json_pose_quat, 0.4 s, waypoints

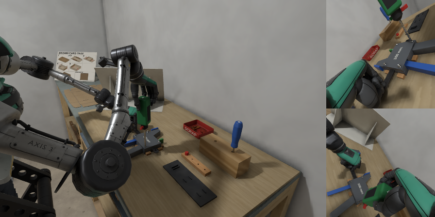R 479 -24 233, 0 -2 -100, 83 56 -1, 36, tips 13 20 124, 21 70 125, 4 71 125, -13 71 121, -27 66 109. L 513 134 42, 22 -17 -96, -75 60 -28, 0, tips 21 -44 81, 17 -48 124, 6 -43 74, -10 -40 66, -22 -38 59. Base. Camera 190 -629 508, 49 77 -40, 84 -53 0
{"right": {"position": [0.479, -0.024, 0.233], "rotation": [0.007, 0.471, 0.882, -0.010], "gripper": 0.036, "thumb": [0.013, 0.020, 0.124], "index": [0.021, 0.070, 0.125], "middle": [0.004, 0.071, 0.125], "ring": [-0.013, 0.071, 0.121], "little": [-0.027, 0.066, 0.109]}, "left": {"position": [0.513, 0.134, 0.042], "rotation": [0.064, -0.431, 0.891, -0.125], "gripper": 0.000, "thumb": [0.021, -0.044, 0.081], "index": [0.017, -0.048, 0.124], "middle": [0.006, -0.043, 0.074], "ring": [-0.010, -0.040, 0.066], "little": [-0.022, -0.038, 0.059]}, "base": [0.000, 0.000, 0.000]}

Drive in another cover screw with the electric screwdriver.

{"right": {"position": [0.480, -0.025, 0.226], "rotation": [0.004, 0.473, 0.881, -0.013], "gripper": 0.020, "thumb": [0.021, 0.060, 0.109], "index": [0.020, 0.050, 0.119], "middle": [0.004, 0.058, 0.120], "ring": [-0.012, 0.066, 0.120]}, "left": {"position": [0.513, 0.135, 0.036], "rotation": [0.062, -0.432, 0.891, -0.121], "thumb": [0.022, -0.044, 0.081], "index": [0.016, -0.047, 0.124], "ring": [-0.010, -0.039, 0.066]}}
